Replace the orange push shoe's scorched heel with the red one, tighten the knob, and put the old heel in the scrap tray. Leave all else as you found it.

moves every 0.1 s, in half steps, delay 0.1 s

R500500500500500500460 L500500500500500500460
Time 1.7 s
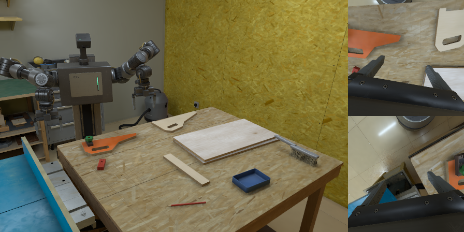C522 R333676610500600500593500536110e278592633 L461652653500600500593500536110e465574715

R509498503500496500460 L496502501500508500460
R523496506500492500460e525480507 L489504501500520500460
R550494509500484500460e550474509 L477510499500542500460
R578496514500474500462e574484506 L465516497500566500471
R597498518500466500500 L457522496500584500500
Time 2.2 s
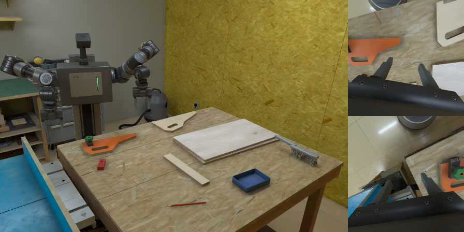C522 R341676611500600500590500544070e284589634 L457653652500600500599500514061e464574715

R605500519500464500500 L455524495500592500500
R607500520500464500500 L457528496500594500500e494508487
R607500520498464499500 L461532497500594500500e499514485
R605506521498464499500 L465536498500594500500e504522482
R597514518500464500500 L469538498499594502500
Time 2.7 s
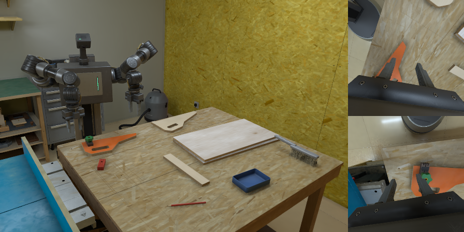C522 R369676616500600500570500571053e311589638 L446661651501600500575500434054e461575711

R580524515500470500500 L471542499500596500500e505526480
R552528509501480498500 L477544499500596500500e503526480
R526522505501488498500 L480548497500596500500e500524481
R508512501 L484550499500596500500e505530480
R500506500 L485554499500596500500
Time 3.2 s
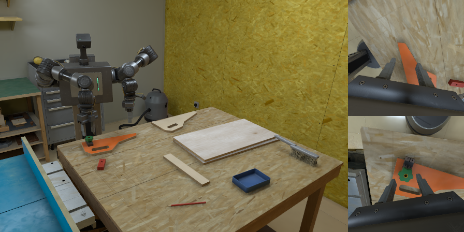C522 R385681619500600501554500584053e328594643 L439673651500600500496500400054e462581706

L489556501500596500500e505532480
L490554499500592500500e506536481
L490550499500590500500
L492542499500576500500
L494530500500552500500e506524489
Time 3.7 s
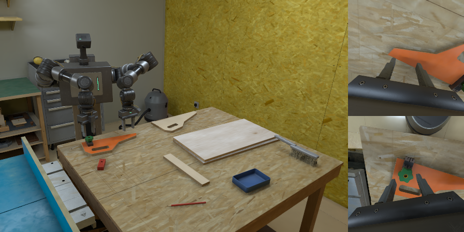C522 R385682619500600501554500584053e328595642 L436688650500600500418500443054e463591700

L496518501500530500500e510524495
L499510502
L500506500
hold
hold
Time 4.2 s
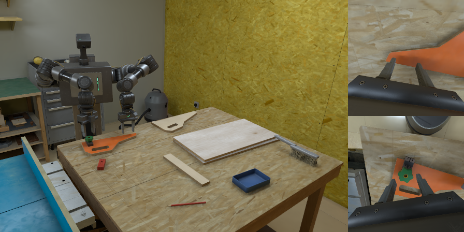C522 R385682619500600500554500584053e328595642 L436691650500600500411500454054e464595699

hold
R500502500 L500500500
R499512502 L500508500
R497524501 L499518502
R498536499 L499524502
R500542500 L500524500
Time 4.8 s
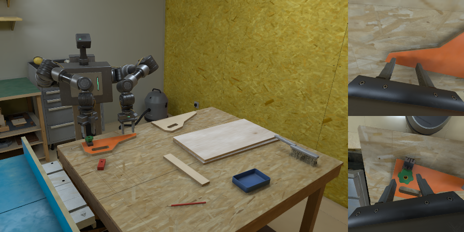C522 R384684619500600500554500584053e328596642 L436693650500600500411500454054e464596698

R500534500 L501520498
R499522502 L500514500
R499510502 L499508502
hold
hold
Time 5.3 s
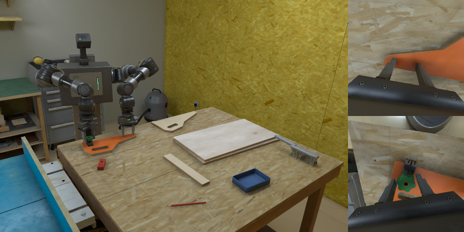C522 R384692619500600500554500584053e329601640 L436697650500600500411500454054e464599697

L499506502
L499508502500502500500
hold
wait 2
R501500498500500500460 L499510502
R501500498500500500460
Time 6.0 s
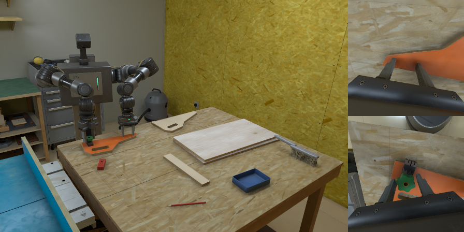C522 R384692620500600500554500584053e329601640 L436697650500600500411500454054e464599697

R500500500500500500460 L499512502
R500500500500500500490
R500500500500492500490
R503500499500478500490
R503500499500458500500
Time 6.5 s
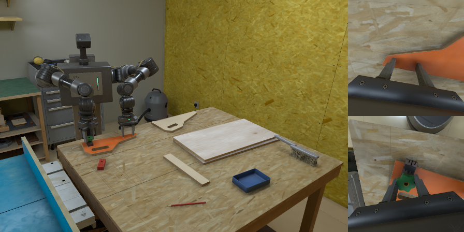C522 R384692619500600500548500588041e329601640 L436697650500600500411500454054e464599697

R503500497500438500500
R503500497500424500500
R503500499500412500500
R503500499500402500500
R503500499500396500500e502492505
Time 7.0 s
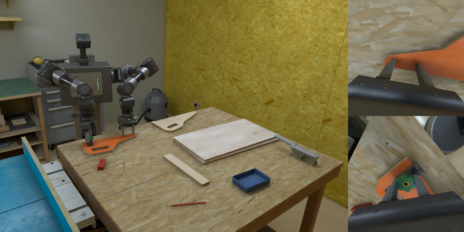C522 R384692619500600500477500597041e330597642 L436697650500600500411500454054e464599697

R503500499500390500500e500500500
R503500499500388500500e500500500
R503500499500388500500e502498501
R502500501500386500500e500500500
R502500501500386500500e500500500
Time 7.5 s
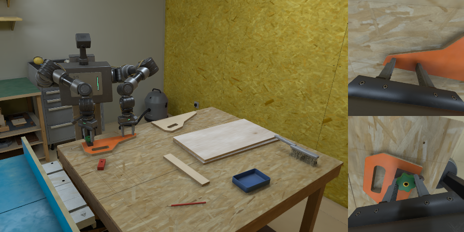C522 R384692619500600500408500540041e330597642 L436697650500600500411500454054e464599697

R502500501500388500500e499498502
R502500501500388500500e500498500
R502500501500388500500e500500500
R500500500500390500500e500500500
R500500500500388500500e499496502
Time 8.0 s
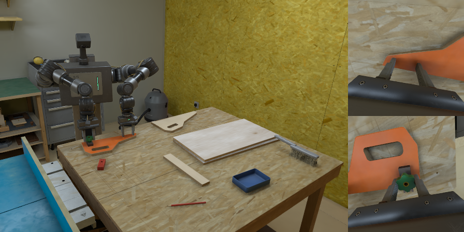C522 R384692619500600500420500441041e330597642 L436697650500600500411500454054e464599697

R501500498500388500500e500498500
R501500498500388500500e501502498
R501500498500388500500e500500500
R501500498500388500500e499498502
R501500498500388500500e500500500
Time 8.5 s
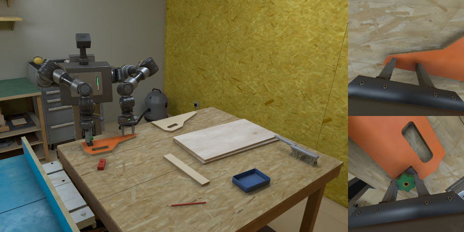C522 R384692619500600500511500401041e330597643 L436697650500600500411500454054e464599697

R501500498500388500500e500500500
R501500498500388500500e500500500
R501500498500388500500e501496503
R501500496500388500500
R501500496500388500500
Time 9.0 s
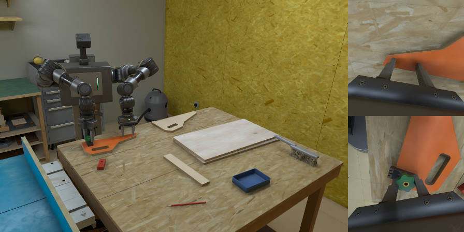C522 R384692620500600500595500470041e331595644 L436697650500600499411500454054e464599697

R501500498500414500500
R501500498500458500500
hold
hold
R501500498500508500512
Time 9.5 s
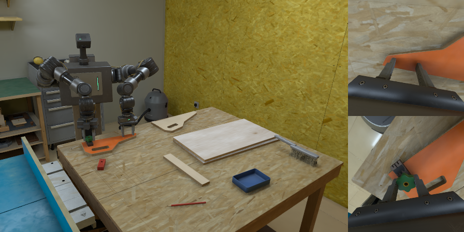C522 R384692619500600500600500509041e332593645 L436697650500600500411500454054e464599697

R501500498500518500500
R501500498500536500500
R501502498500554500500
R501502498500580500500
R501502498500602500500
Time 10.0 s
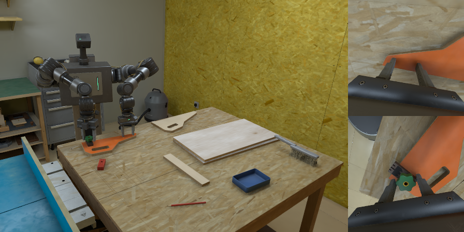C522 R384692619500600500597500475053e331594644 L436697650500600500411500454054e464599697

R500502500500610500500
R500500500500612500500
R502500501500610500500
R501500498500612500500
R501502498500612500500
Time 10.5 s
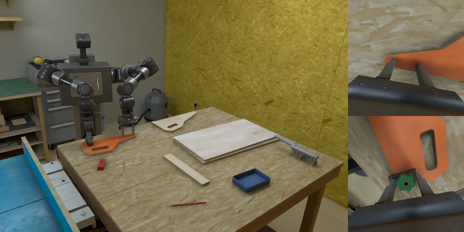C522 R384691619500600500519500402053e329602639 L436697650500600500411500454054e464599697

R501502498500612500500e498518493
R500502500500612500500
R500500500500612500500e501504498
R501500498500610500500e503494503
R503500499500612500500e501496503
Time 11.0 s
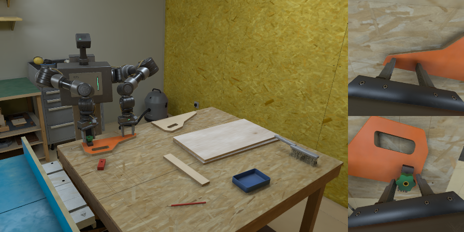C522 R384691619500600500425500434053e328605638 L436697650500600500411500454054e464599697

R500502500500612500500e500500500
R501502498500612500500e500500500
R501502498500612500500e500502500
R500502500500612500500e500500500
R500500500500612500500e499494502
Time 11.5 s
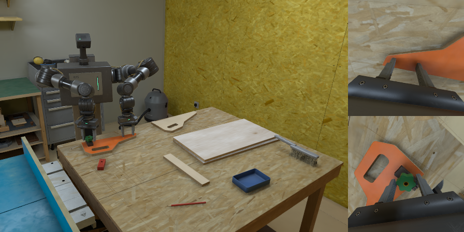C522 R384692619500600500405500532053e328605638 L436697650500600500411500454054e464599697

R501500498500612500500
R503500499500612500500e500502500
R501502498500612500500e501494503
R501500498500612500500e499496502
R500502500500612500500e498502499
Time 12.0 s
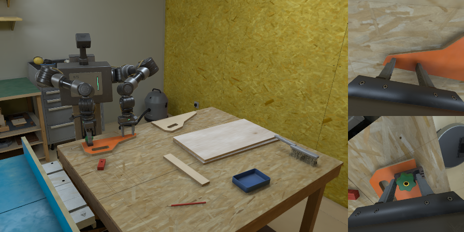C522 R384692619500600500470500595053e328605639 L436697650500600500411500454054e464599697

R500500500501610498500e499502497
R500500500501610498500e499502497
R501502498500612500500e502500501
R501502498500612500500
R501500498500612500500e498516495
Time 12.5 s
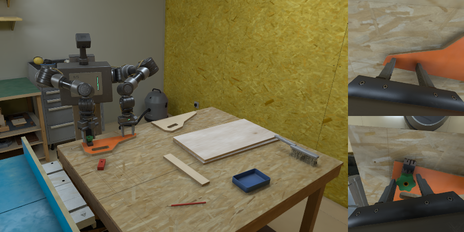C522 R384692619500600500567500574053e328605638 L436697650500600500411500454054e464599697

R501500498500606500500e499510497
R502500501500566500500
R502502501500524500500
hold
hold
